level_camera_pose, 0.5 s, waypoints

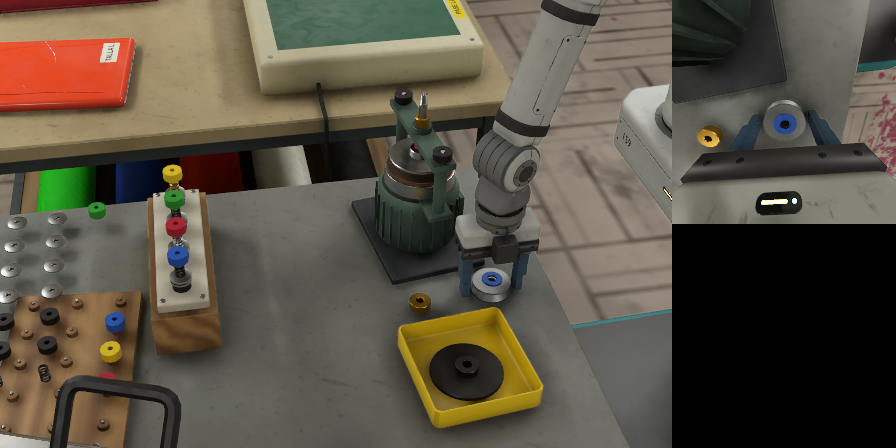R 224 1005 1073, 0 100 0, 98 0 19, 68. Base. Camera 1020, 0 64 77, 100 0 0
R556751518500600500598500519068 B500500500

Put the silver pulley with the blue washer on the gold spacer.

R556751518500600499598500519028
